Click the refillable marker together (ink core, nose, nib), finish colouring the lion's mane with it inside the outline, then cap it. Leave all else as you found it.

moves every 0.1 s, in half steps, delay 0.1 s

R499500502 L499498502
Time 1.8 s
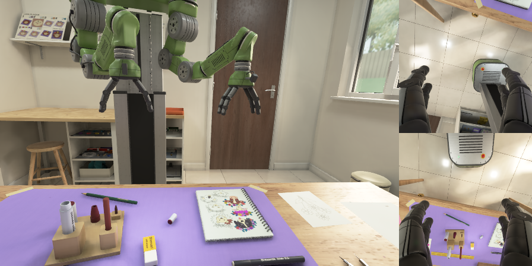C513 R439518416500600500595500531126t518426647i518574647m482574647r482426647e391483469 L538521444500600500405500470126t518574647i518426647m482426647r482574647e488483497

B502503501
R499498502 B507511502
B514521505
B521531507
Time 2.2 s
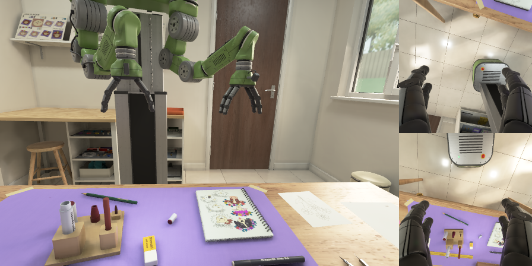C513 R444518415501600500595499531126t518426647i518574647m482574647r482426647e397483467 L542520444501600500405501469126t518574647i518426647m482426647r482574647e493483496

B527539509
B532545511
B534550512
B535552512
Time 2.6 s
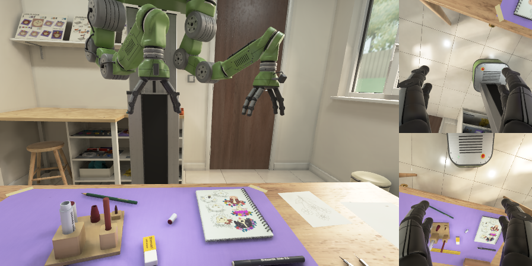C513 R471518408500600500594500535126t518426647i518574647m482574647r482426647e421483460 L569521440500600500406500466126t518574647i518426647m482426647r482574647e516483492

B535551512
B534549511
B530545510
B526538509
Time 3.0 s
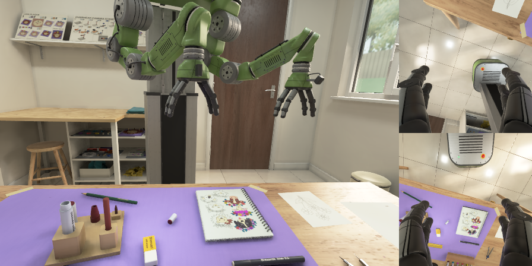C513 R500518403500600500593500538126t518426647i518574647m482574647r482426647e447483453 L596522438500600500407500463126t518574647i518426647m482426647r482574647e542483488

B521530507
B514520505
B506510502
hold
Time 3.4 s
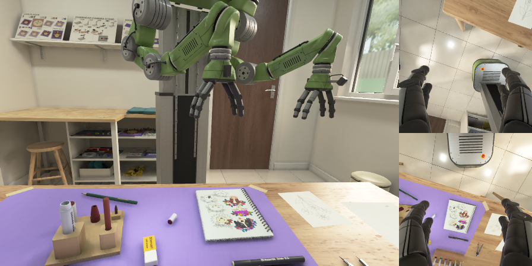C513 R513518401499600500592500539126t518426647i518574647m482574647r482426647e459483450 L609522438500600500408500461126t518574647i518426647m482426647r482574647e553483487

hold
hold
hold
hold
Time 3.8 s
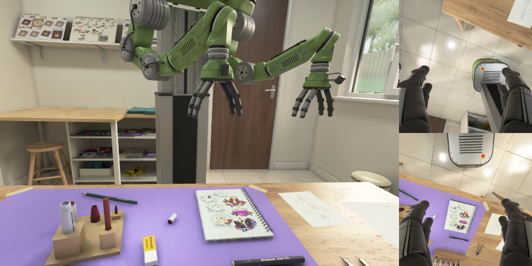C513 R511518401500600500592500539126t518426647i518574647m482574647r482426647e459483450 L607521438500600500408500461126t518574647i518426647m482426647r482574647e553483486

hold
hold
hold
hold
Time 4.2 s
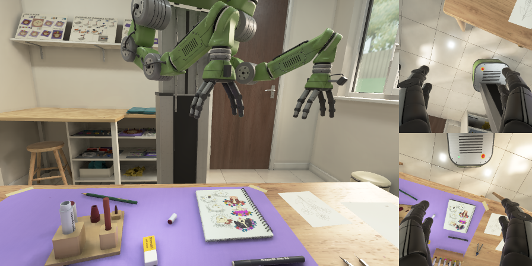C513 R512518401500600500592500539126t518426647i518574647m482574647r482426647e459483450 L608522438500600500408500461126t518574647i518426647m482426647r482574647e553483486

E488500
E462501
L500500500 E428502
E398503
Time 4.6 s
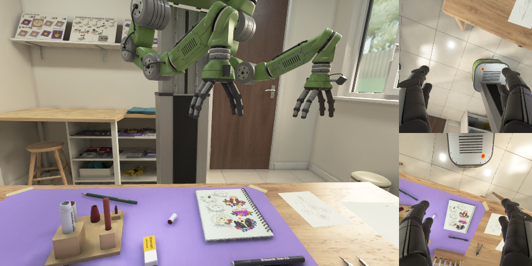C513 R512518401500600500592500539126t518426647i518574647m482574647r482426647e459483450 L608521438500600500408500461126t518574647i518426647m482426647r482574647e553483486

E381503
E381503
E399502
E433501
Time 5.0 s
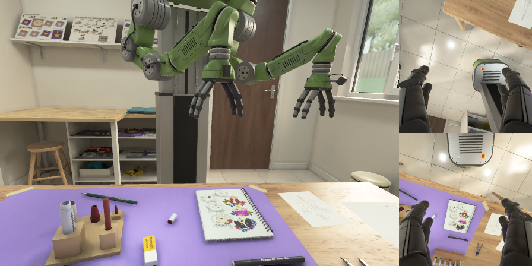C513 R512518401500600500592500539126t518426647i518574647m482574647r482426647e459483450 L608521438500600500408500461126t518574647i518426647m482426647r482574647e553483486

hold
hold
hold
hold
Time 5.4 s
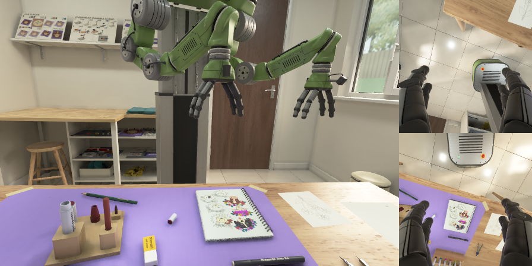C513 R512518401500600500592500539126t518426647i518574647m482574647r482426647e459483450 L608521438500600500408500461126t518574647i518426647m482426647r482574647e553483486

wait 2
R482498482496486506500t500501500i500499500m500499500r500501500
R467496461492472512500t500507500i500494500m500494500r500506500
R461494453492468516500t500512500i500488500m500488500r500512500
R461494455492470518500t500511500i500489500m500489500r500511500
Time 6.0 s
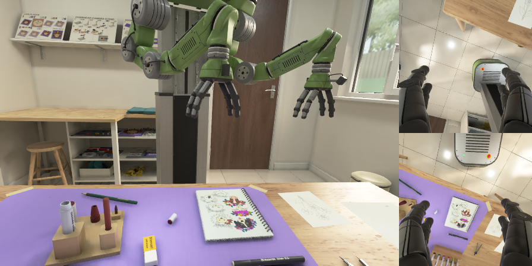C513 R509518397496600497587505548126t518428647i518572647m482572647r482428647e460481449 L608521438500600500408500461126t518574647i518426647m482426647r482574647e553483486

R463494455492470518500t500509499i500489499m500489499r500511499
R463494455494468518500t500506500i500489500m500489500r500511500
R461494455494468518500t500505500i500489500m500489500r500511500
R461494455494470520500t500505500i500488500m500488500r500512500e508506486
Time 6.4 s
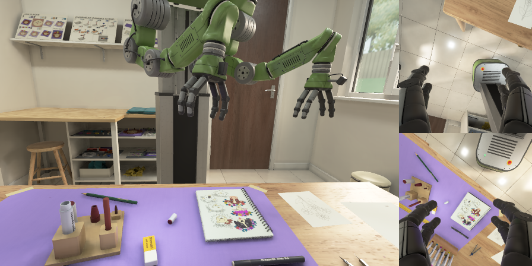C513 R499517385483598489569520569096t518442647i518555647m482555647r482445647e461480446 L608521438500600500408500461126t518574647i518426647m482426647r482574647e553483486

R463494455496470520500t500507500i500489500m500489500r500511500
R463494455497470522500t500508500i500489500m500489500r500511500
R463494455497470522500t500509500i500488500m500488500r500512500
R463494455499472522500t500509500i500488500m500488500r500512500
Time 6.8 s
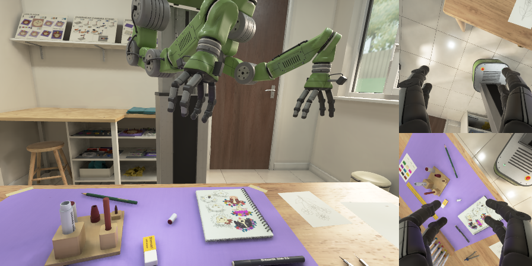C513 R492516376473595483551529581078t518450647i518543647m482543647r482457647e463480443 L608521438500600500408500461126t518574647i518426647m482426647r482574647e553483486

R461496455501472524500t500509500i500488500m500488500r500512500
R461494455501472524500t500508500i500488500m500488500r500512500
R463496455501472524500t500511500i500488500m500488500r500512500
R463496455503472524500t500512500i500489500m500489500r500511500
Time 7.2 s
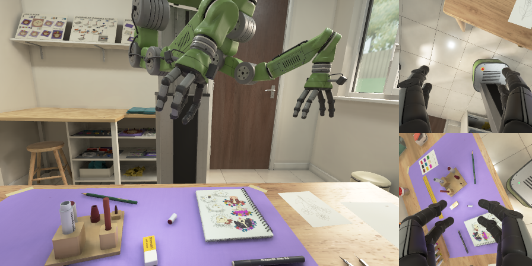C513 R482514364460588476523535591050t518462647i518527647m482527647r482473647e464479439 L608521438500600500408500461126t518574647i518426647m482426647r482574647e553483486

R463494455503472524500t500512500i500494500m500494500r500506500
R463494455505474526500t500512500i500496500m500496500r500504500
R463496455505474526500t500504499i500493498m500493498r500507498
R461496455507474526500t500513496i500479492m500479492r500521492
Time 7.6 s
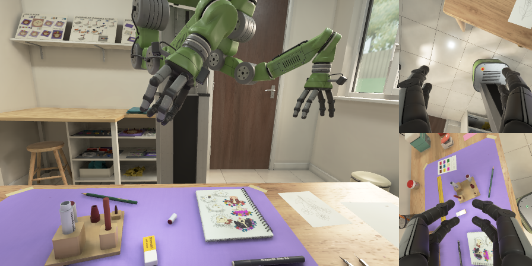C513 R475513354450582471500533594028t518475647i518520647m482520647r482480647e465479436 L608521438500600500408500461126t518574647i518426647m482426647r482574647e553483486

R461496455509476528500t500504500i500501500m500501500r500499500
R463494455509476528500t500508498i500493497m500493497r500507497
R463496455509476528500t500498502i500511504m500511504r500489504
R463496455509478528500
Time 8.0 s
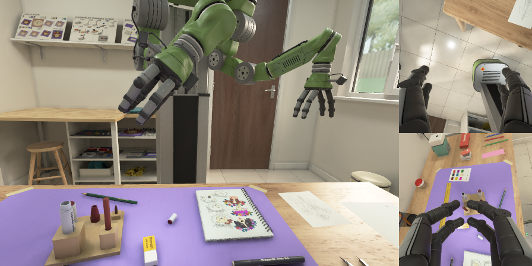C513 R465512343439571467474521594010t518485645i518510644m482510644r482490644e467478430 L608521438500600500408500461126t518574647i518426647m482426647r482574647e553483486

R463496455511478528500
R463496455511480528500
R469496465509484524500
R479498475508488516500
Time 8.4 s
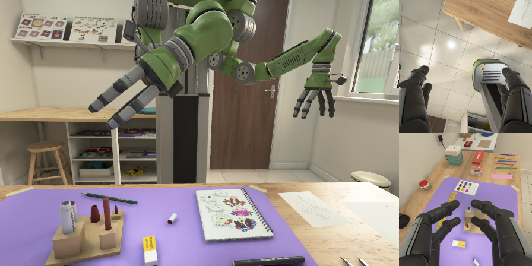C513 R457511332430561463457505590020t518482647i518518647m482518647r482482647e467478424 L608521438500600500408500461126t518574647i518426647m482426647r482574647e553483486

R490498488504494508500
Re500526498
Re502526502
hold
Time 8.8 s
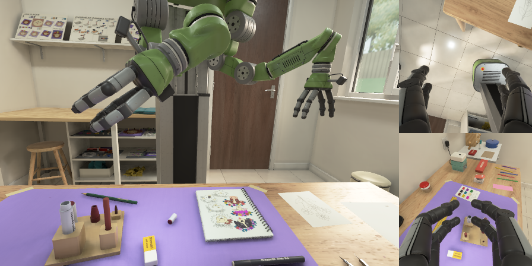C513 R455511330428558462453500588020t518482647i518518647m482518647r482482647e467479423 L608521438500600500408500461126t518574647i518426647m482426647r482574647e553483486

hold
R498498502
hold
R498504502e500512500 L498504502
R498516502e500524500 L498516502
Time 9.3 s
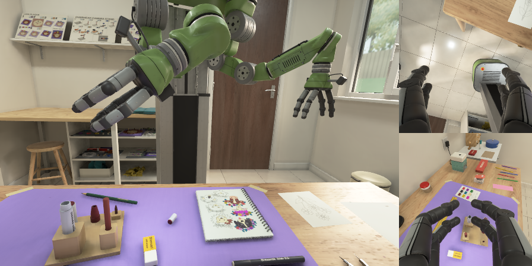C513 R455511330428558462453500588020t518482647i518518647m482518647r482482647e467481423 L608521438500600500408500461126t518574647i518426647m482426647r482574647e553483486

R498530502e500534500 L498530502
R500542502e500544500 L500542500e502540498
R500552502e500554500 L500552500e502550498
R500556500e500554500 L500554502e500554500
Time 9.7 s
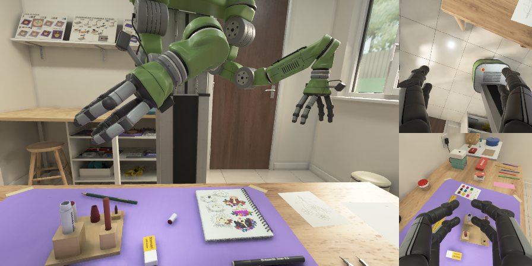C513 R455518330428558462453500588020t518482647i518518647m482518647r482482647e467488423 L608528438500600500408500461126t518574647i518426647m482426647r482574647e553490486

R498552502e500548500 L498552502e500552500
R498544502e500544500 L498544502e500546500
R498530502e500538500 L498530502e502534498
R498514502 L500514502
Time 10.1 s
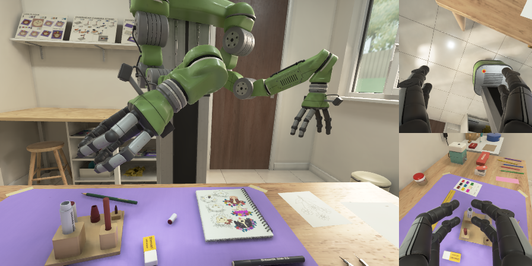C513 R455529330428558462453500588020t518482647i518518647m482518647r482482647e467499423 L608540438500600500408500461126t518574647i518426647m482426647r482574647e553501486

hold
hold
R500500502 L498500502
hold
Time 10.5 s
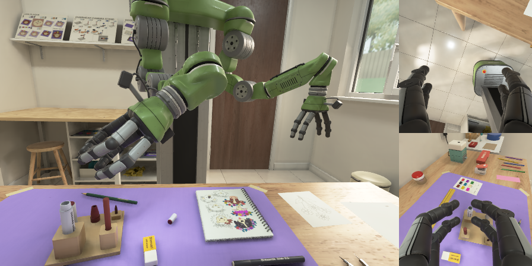C513 R455531330428558462453500588020t518482647i518518647m482518647r482482647e467502423 L608541438500600500408500461126t518574647i518426647m482426647r482574647e553503486

hold
R500518502
R504542502498498502500
R506554500
R506556500
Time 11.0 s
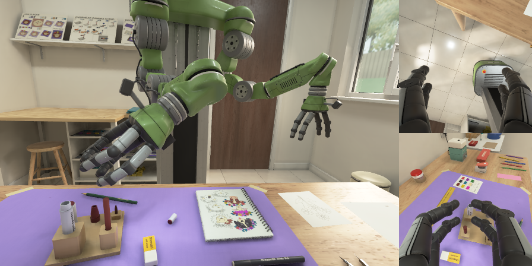C513 R456535330428557461453500588020t518482647i518518647m482518647r482482647e468503424 L608541438500600500408500461126t518574647i518426647m482426647r482574647e553503486

R504544502
R500526502
R498512502
hold
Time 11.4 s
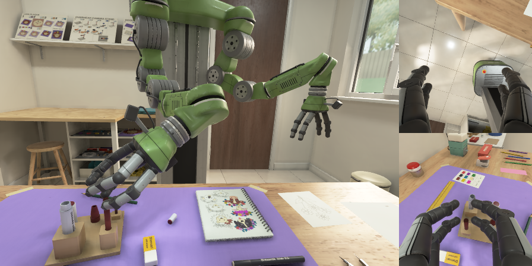C513 R457545330428557461453500588020t518482647i518518647m482518647r482482647e468507423 L608542438500600500408500461126t518574647i518426647m482426647r482574647e553503486

hold
Rt500502500i500498500m500498500r500502500
Rt500505500i500495500m500494500r500506500
Ri500495500
Rt500505500i500495500m500494500r500506500
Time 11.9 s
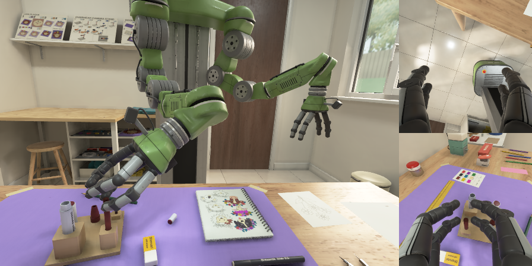C513 R457546330428557461452500588015t518485647i518515647m482515647r482485647e468507424 L608542438500600500408500461126t518574647i518426647m482426647r482574647e553503486

Rt500505500i500494500m500494500r500506500
Rt500505500i500495500m500494500r500506500
Rt500505500i500494500m500499499r500501499
Rt500505500i500494500
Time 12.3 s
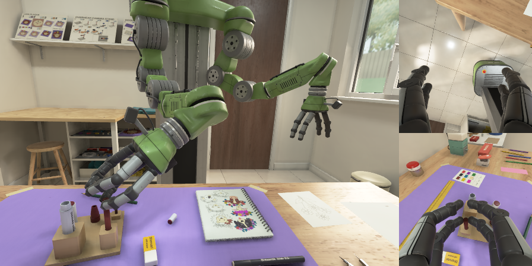C513 R457545330428557461452500588002t518491647i518509647m482511648r482489648e468507424 L608541438500600500408500461126t518574647i518426647m482426647r482574647e553503486

Rt500501500i500498499m500495498r500505498
Rt500503498i500494497m500489497r500511497
Rt500506496i500489494m500484494r500516494
Ri500490495m500485494r500515494
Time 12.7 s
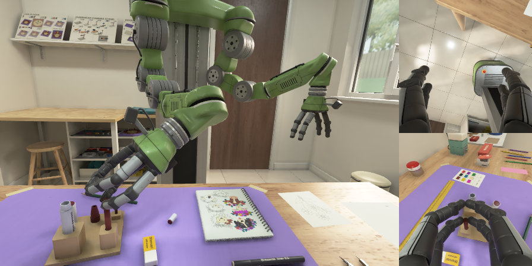C513 R457546330428557461452500588000t518493646i518506646m482511647r482489647e468507424 L608542438500600500408500461126t518574647i518426647m482426647r482574647e553503486

Rt500501499i500497498m500492497r500508497
Ri500498499
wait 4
R500484502
R500466502
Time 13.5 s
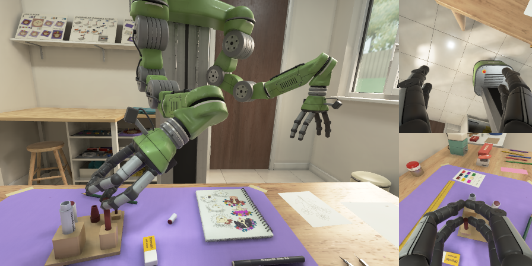C513 R457545330428557461452500588000t518493646i518506646m482511647r482489647e468507424 L608542438500600500408500461126t518574647i518426647m482426647r482574647e553503486

R498436502
R496412502
R486404500
R470414495
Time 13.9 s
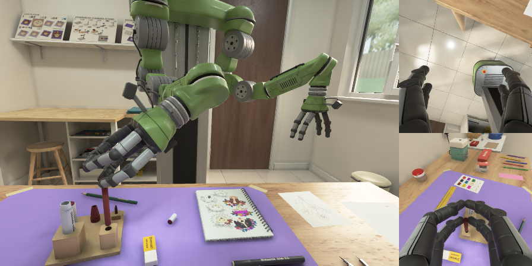C513 R456533330428557460452501588000t518493646i518506646m482511647r482489647e468503424 L608542438500600500408500461126t518574647i518426647m482426647r482574647e553503486

R442436487
R424462480
R430486482
R448502489
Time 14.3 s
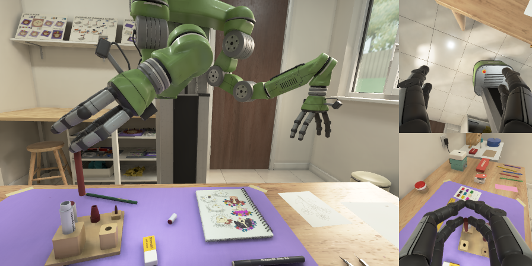C513 R445519327428557461452500588000t518493646i518506646m482511647r482489647e464499422 L608542438500600500408500461126t518574647i518426647m482426647r482574647e553503486

R472506495
hold
hold
hold
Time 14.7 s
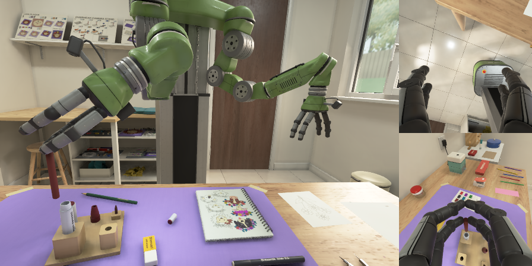C513 R438519325428557461452500588000t518493646i518506646m482511647r482489647e462500422 L608541438500600500408500461126t518574647i518426647m482426647r482574647e553503486

hold
hold
R508504508
R516510512498500500500
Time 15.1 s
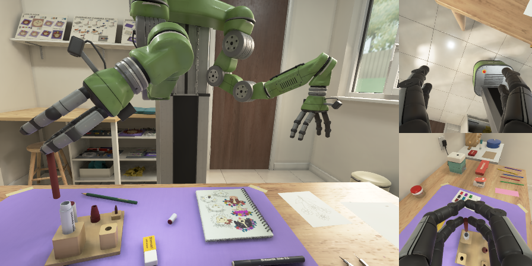C513 R439520326428557461452500588000t518493646i518506646m482511647r482489647e462500422 L608541438500600500408500461126t518574647i518426647m482426647r482574647e553503486

R512510508
R504508504
R500510502
R498512502
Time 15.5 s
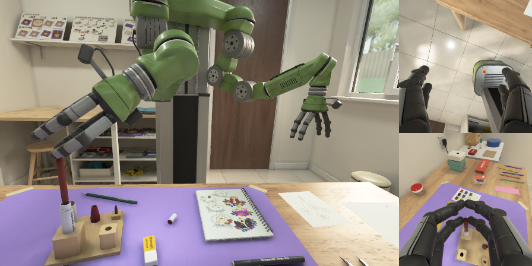C513 R441522327428556460452501588000t518493646i518506646m482511647r482489647e462501423 L608542438500600500408500461126t518574647i518426647m482426647r482574647e553503486

hold
hold
hold
R500512502
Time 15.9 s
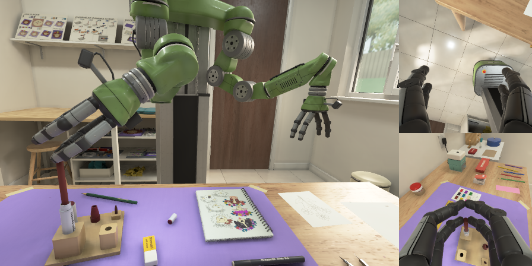C513 R441523326428556460452501588000t518493646i518506646m482511647r482489647e462502424 L608541438500600500408500461126t518574647i518426647m482426647r482574647e553503486

R500528500
R498546500
R498558502
R500564502
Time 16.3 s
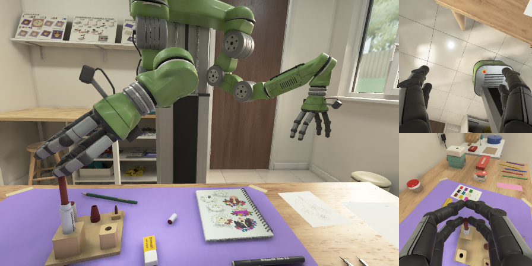C513 R441533326428556461453501588000t518493646i518506646m482511647r482489647e462505424 L608542438500600500408500461126t518574647i518426647m482426647r482574647e553503486

R500560502
R500544502
R498524502
R498510502t500499500i500500499m500495498r500505498
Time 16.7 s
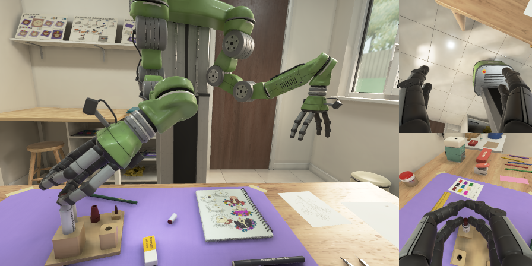C513 R441543326428556460453501588000t518493646i518506646m482511647r482489647e462508424 L608541438500600500408500461126t518574647i518426647m482426647r482574647e553503486

Rt500494501i500506501m500501499r500499499
R500498502t500491501i500510501m500505499r500495499
Rm500506499r500495499
Rr500495499
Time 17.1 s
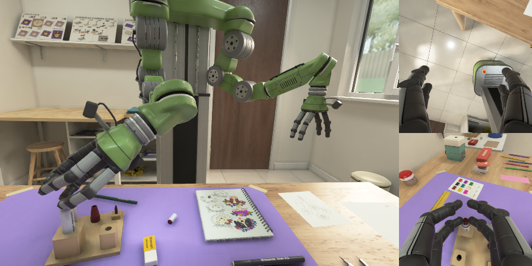C513 R441543326428557460452501588013t518485647i518514647m482514646r482486647e462508425 L608541438500600500408500461126t518574647i518426647m482426647r482574647e553503486

Rr500497500
Rm500501500r500499500
hold
hold
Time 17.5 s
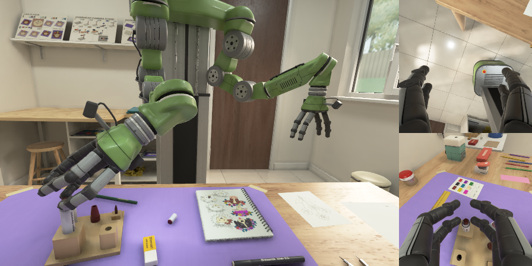C513 R441543326428557460452501588017t518484647i518516647m482517646r482483646e462508425 L608541438500600500408500461126t518574647i518426647m482426647r482574647e553503486

R500476502t500494500i500506500m500505500r500495500
R500458508
R501466538
R502486570
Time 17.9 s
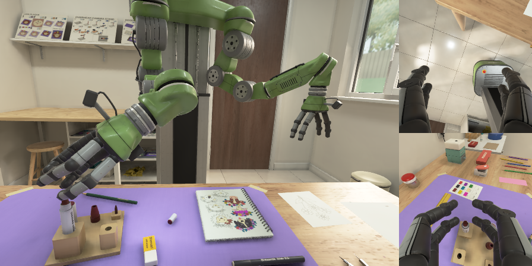C513 R441537329428557460452501588027t518478647i518521647m482521646r482479646e461507428 L608542437500600500408500461126t518574647i518426647m482426647r482574647e553503486

R504514580
R502540572502502500500
R501564550e489512538
R501576528
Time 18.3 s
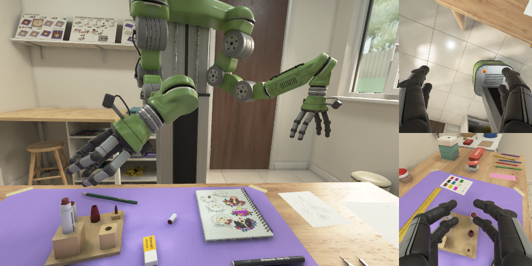C513 R442545344428557460452501588028t518478647i518522647m482522646r482478646e458511440 L608541438500600500408500461126t518574647i518426647m482426647r482574647e553503486

R500568514502500500500
R500548506
R500524504
hold
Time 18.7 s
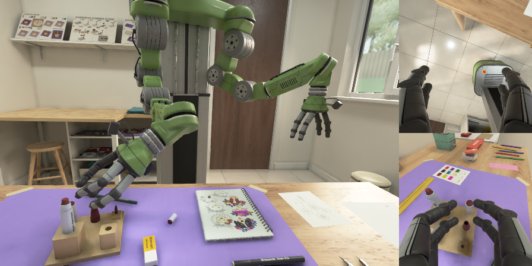C513 R442556346428557461453500588028t518478647i518522647m482522646r482478646e458513441 L608542438500600500408500461126t518574647i518426647m482426647r482574647e553503486

hold
hold
R498522502
R498542502
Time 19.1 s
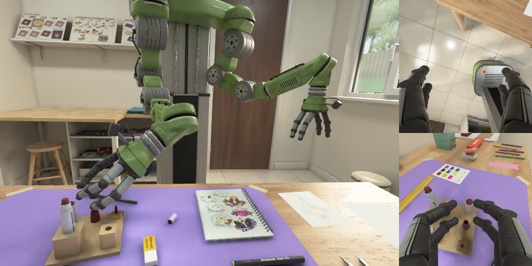C513 R442558346428557461452500588028t518478647i518522647m482522646r482478646e458514441 L608541438500600500408500461126t518574647i518426647m482426647r482574647e553503486

R498538500
R500522500
R500510502
hold
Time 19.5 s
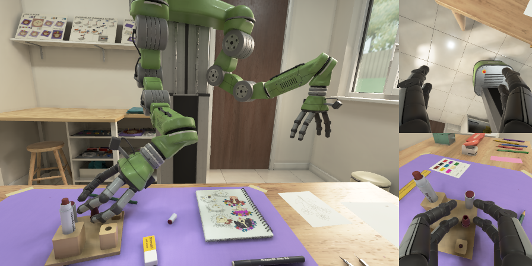C513 R442564346428557461452500588028t518478647i518522647m482522646r482478646e458516441 L608542438500600500408500461126t518574647i518426647m482426647r482574647e553503486

hold
Rt500503500i500497500m500498500r500502500
Rt500506500i500494500m500495500r500504500
Rr500504500
Rt500506500i500494500m500495500r500504500
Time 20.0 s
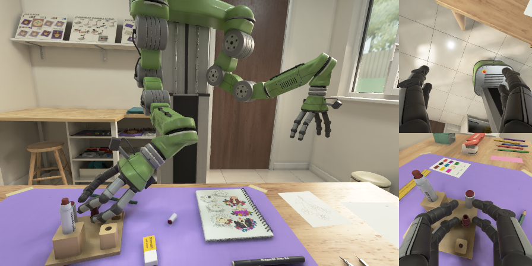C513 R442564346428557461452500588019t518483647i518518647m482518646r482481646e458516441 L608542438500600500408500461126t518574647i518426647m482426647r482574647e553503486

Rt500505500i500494500m500495500r500504500
Rt500505500i500494500m500495500r500504500
Rt500505500i500494500m500495500r500504500
Rt500505500i500494500m500499500r500500501
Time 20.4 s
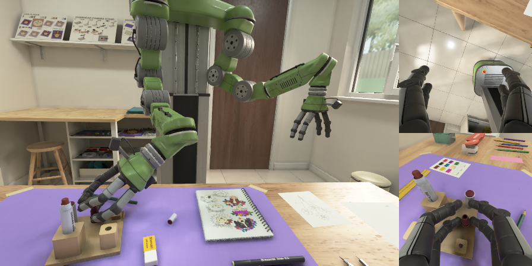C513 R442564346428557461452500588006t518489647i518511647m482514647r482484647e458516441 L608542438500600500408500461126t518574647i518426647m482426647r482574647e553503486

Rt500505500i500494500m500500499r500499500
Rt500505500i500494500
Rt500502499i500496498m500494498r500507498
Rt500505497i500492495m500489497r500512496
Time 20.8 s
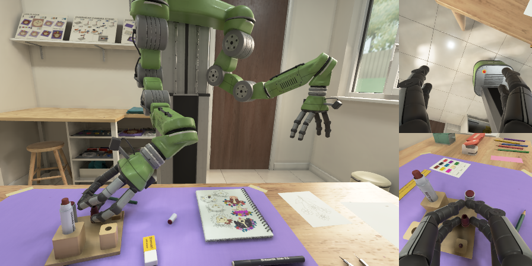C513 R442564346428557461452500588000t518493647i518507648m482514646r482484647e458516441 L608542438500600500408500461126t518574647i518426647m482426647r482574647e553503486

Rt500502498i500496497m500493499r500507498
Ri500497498
Rm500494498
R498498502
